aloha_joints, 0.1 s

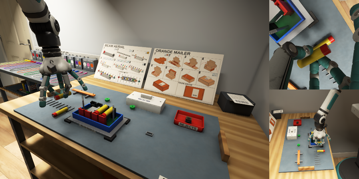R joints -18 40 102 -9 42 -50, 563 138 103, -4 -13 -99, 25 96 -13, 16, tips 0 -17 147, 91 -29 144, 9 13 146, -9 13 146, -90 -29 145. Torso joints 796. Base. Camera 166 -254 338, 90 21 -38, 25 -97 5
[-0.317, 0.700, 1.779, -0.159, 0.741, -0.879, 0.10, 0.000, -0.017, 0.147, 0.091, -0.029, 0.144, 0.009, 0.013, 0.146, -0.009, 0.013, 0.146, -0.090, -0.029, 0.145, 0.796, 0.000, 0.000, 0.000]

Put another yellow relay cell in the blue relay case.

[-0.269, 0.640, 1.796, -0.289, 0.843, -0.858, 0.01, 0.000, -0.006, 0.141, 0.090, -0.029, 0.145, 0.007, 0.006, 0.142, -0.006, 0.005, 0.142, -0.089, -0.029, 0.145, 0.796, 0.000, 0.000, 0.000]
